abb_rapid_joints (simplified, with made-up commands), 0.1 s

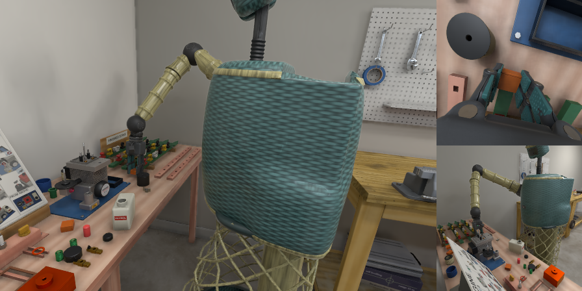R joints 120 23 35 117 -75 -38 -28, 628 -83 40, -1 8 -100, 98 17 1, 35. Torso joints 653. Base. Camera -151 749 529, 36 -88 -29, -91 -40 7
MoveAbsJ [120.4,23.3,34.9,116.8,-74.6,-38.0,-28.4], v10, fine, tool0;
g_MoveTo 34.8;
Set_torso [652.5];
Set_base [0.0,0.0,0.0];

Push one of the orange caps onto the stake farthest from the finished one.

MoveAbsJ [121.2,21.0,33.9,116.8,-76.0,-39.8,-27.8], v100, fine, tool0;
g_MoveTo 20.3;
